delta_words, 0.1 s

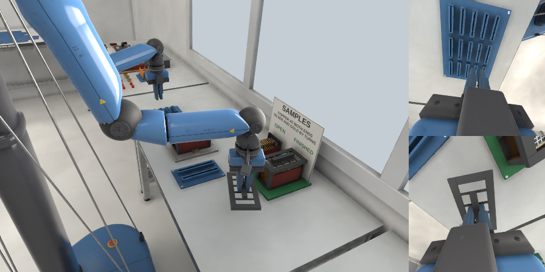R 127 574 617, 1 100 0, 100 -1 1, 13. L -202 546 1178, 0 100 0, -91 0 -42, 9. Base. Camera 1478, 1 54 84, 100 -2 0

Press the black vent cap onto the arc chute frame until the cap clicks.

R left 18 up 26 away 36 cw 7 tipleft 1 close 13 L right 0 open 1 B500500500
